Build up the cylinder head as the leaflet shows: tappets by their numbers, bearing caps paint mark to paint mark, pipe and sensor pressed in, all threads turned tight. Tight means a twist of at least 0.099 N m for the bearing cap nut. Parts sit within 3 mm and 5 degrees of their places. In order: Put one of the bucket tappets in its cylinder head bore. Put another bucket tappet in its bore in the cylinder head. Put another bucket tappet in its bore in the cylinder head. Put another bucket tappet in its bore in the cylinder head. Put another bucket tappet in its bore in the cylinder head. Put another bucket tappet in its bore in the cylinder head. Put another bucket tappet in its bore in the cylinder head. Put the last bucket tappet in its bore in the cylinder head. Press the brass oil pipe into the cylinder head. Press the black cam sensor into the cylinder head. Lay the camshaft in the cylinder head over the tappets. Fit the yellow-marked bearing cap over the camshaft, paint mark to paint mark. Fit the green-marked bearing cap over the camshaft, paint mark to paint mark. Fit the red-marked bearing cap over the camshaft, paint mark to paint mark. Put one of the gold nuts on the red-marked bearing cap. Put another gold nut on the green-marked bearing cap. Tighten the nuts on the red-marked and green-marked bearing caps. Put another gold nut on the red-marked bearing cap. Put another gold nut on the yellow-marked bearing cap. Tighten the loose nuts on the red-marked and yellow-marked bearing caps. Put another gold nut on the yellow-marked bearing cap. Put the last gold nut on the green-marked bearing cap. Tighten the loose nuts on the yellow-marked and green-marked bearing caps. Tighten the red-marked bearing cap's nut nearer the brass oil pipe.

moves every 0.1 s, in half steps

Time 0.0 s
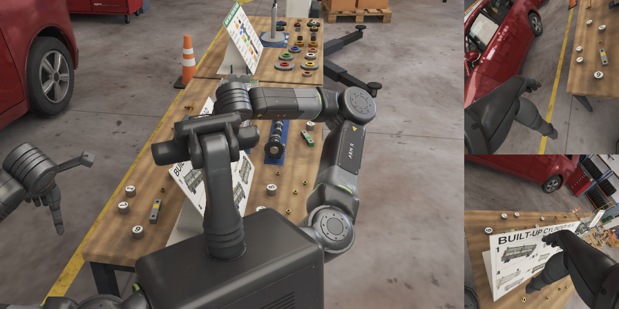C533 R484653477500600500450500587096t515488623i521606624m504606625r487607622l472604602e569624481 L399662434500600500549500413096t515512623i521394624m504394625r487393622l472396602e367643355

R501498498 L501498498
R503494497 L501494498
R503484497e495500503 L503484497e501498506
R503470497502500501500e493494505 L504470495502500501500e503490505
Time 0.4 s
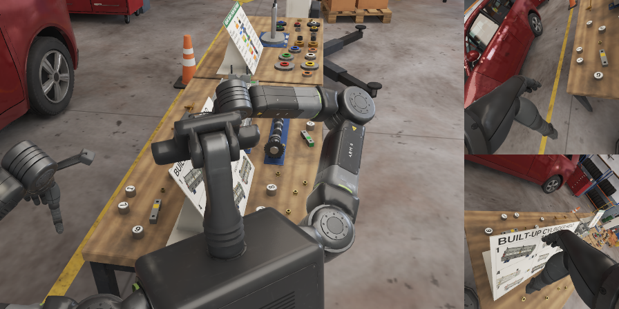C533 R484651477500600500450500587096t515488623i521606624m504606625r487607622l472604602e569624481 L399659434500600500549500413096t515512623i521394624m504394625r487393622l472396602e367643355

R503460497e494482501 L503460497e505478504
R504452495e494474498 L504452498e506472505
R503448497e494472498 L503446497e508470509
R500448500e497464495 L501446498e507464503
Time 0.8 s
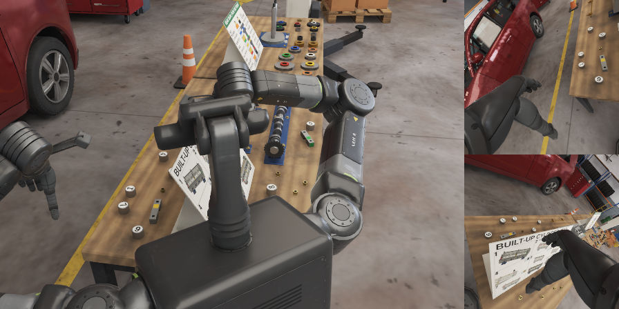C533 R484640476500600500450499587096t515488623i521606624m504606625r487607622l472604602e568618481 L400648433500600501549501413096t515512623i521394624m504394625r487393622l472396602e368637356

R503454500e501462493 L503452500e507462501
R501456498e501462493 L501456498e507462498
R501454498e501462493 L501456498e507464498
R501456498e501464493 L501456498e507464498
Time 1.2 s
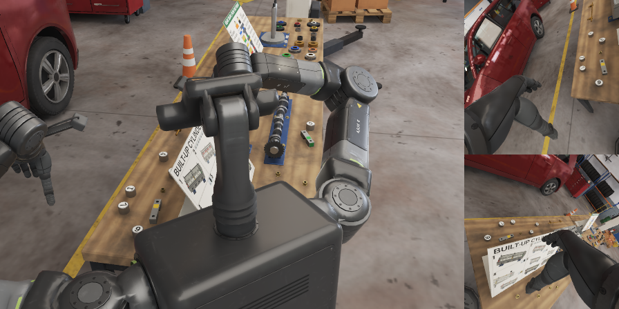C533 R484632476500600500450500587096t515488623i521606624m504606625r487607622l472604602e568610479 L400640433500600500549500413096t515512623i521394624m504394625r487393622l472396602e370629356

R501460498e499468494 L500458500e506466499
R501466498e501472496 L502466501e506472499
R502462501e501468496 L503462500e506470499
R502458501e501462496 L501458498e506464499
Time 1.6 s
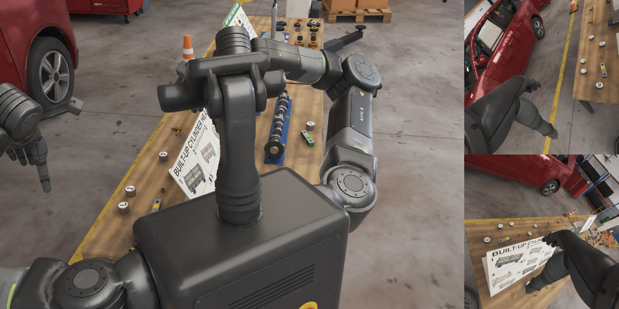C533 R484624476500600500450500587096t515488623i521606624m504606625r487607622l472604602e568603478 L400632434500600500549500413096t515512623i521394624m504394625r487393622l472396602e371622357

R501454498e499460494 L501454498e506462499
R501460498e498466496 L503460500e504466501
R501464498e498470499 L502462501e505470504
R502460501e498466499 L500458500e505468504
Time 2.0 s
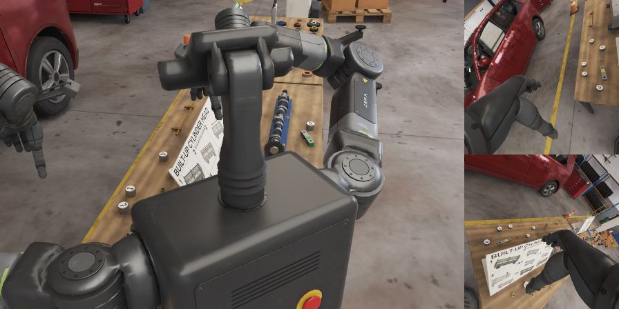C533 R484614476500600500450499587096t515488623i521606624m504606625r487607622l472604602e567596477 L400622434500600500549500413096t515512623i521394624m504394625r487393622l472396602e372615357

R502454501e498462499 L500454500e505466504
R501456498e497462497 L501456498e503466505
R501462498e496468499 L503464500e503474505
R501472498e499474502 L501472498e502478504
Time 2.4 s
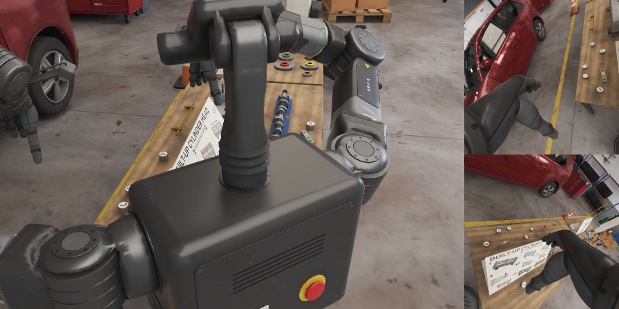C533 R484606477500600500450500587096t515488623i521606624m504606625r487607622l472604602e567588477 L400614434500600500549500413096t515512623i521394624m504394625r487393622l472396602e373608358

R500480500500500500500e499482502 L501480498500500500500e503486503
Re497496503 Le502498504
hold
hold
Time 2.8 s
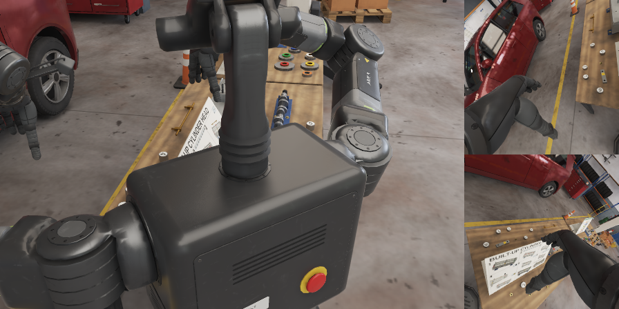C533 R484605477500600500450500587096t515488623i521606624m504606625r487607622l472604602e566586478 L399613434500600500549500413096t515512623i521394624m504394625r487393622l472396602e373607358

hold
hold
hold
R501498496497500500500
R498502493495500503500
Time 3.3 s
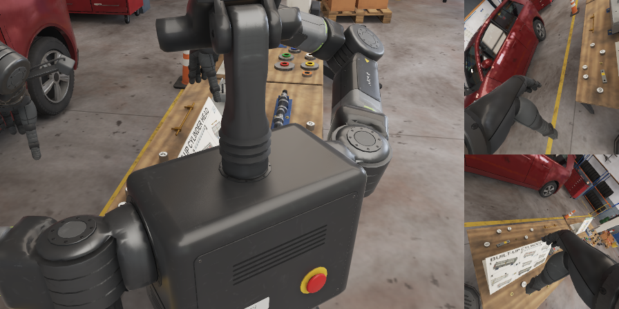C533 R484605476500600499450501587096t515488623i521606624m504606625r487607622l472604602e566586478 L399613434500600500549500413096t515512623i521394624m504394625r487393622l472396602e373607358

R493506487489500507500e506502499
R486508479483500512500e507500498
R481508472476502514500e508500499
R479510465471504517500e508504499
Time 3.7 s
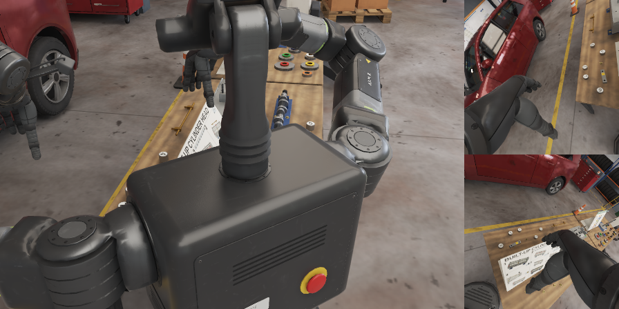C533 R480607471491598485451509587096t515488623i521606624m504606625r487607622l472604602e567586477 L399613434500600500549500413096t515512623i521394624m504394625r487393622l472396602e373607358

R474510459462504521500e511506499
R472508452456506523500e514508498
R469500446447512527500e513506497
R467494442439516528500e518506497
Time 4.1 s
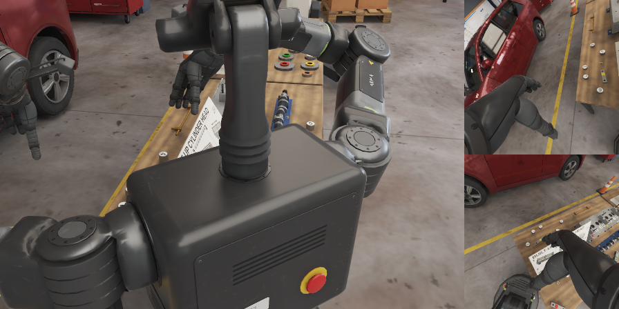C533 R472608460472584454453530583096t515488623i521606624m504606625r487607622l472604602e570588477 L399613434500600500549500413096t515512623i521394624m504394625r487393622l472396602e373607358

R465482441432518527500e518506497
R466470444423524528500e518510497
R465456451416528527500e524510496
R465442464407534526500e522506495
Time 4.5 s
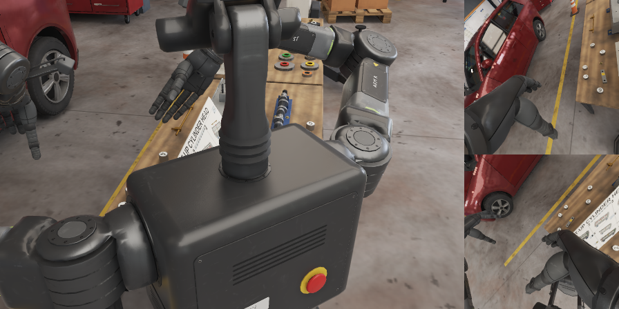C533 R463599447448539424457565563096t515488623i521606624m504606625r487607622l472604602e574589476 L399613434500600500549500413096t515512623i521394624m504394625r487393622l472396602e373607358

R467432481402538523500e522510495
R471424505393542521500e523510493
R472418531387544519500e525514494
R478420559382548518500e523512493
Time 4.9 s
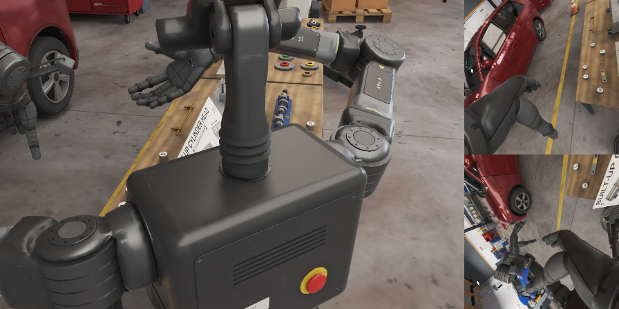C533 R455581451424472441458590511096t515488623i521606624m504606625r487607622l472604602e578591475 L399613434500600500549500413096t515512623i521394624m504394625r487393622l472396602e373607358

R486430584378548517500e523514493
R497440608374550516500e525510492
R506458626371550517500e519508492
R519478633370548518500
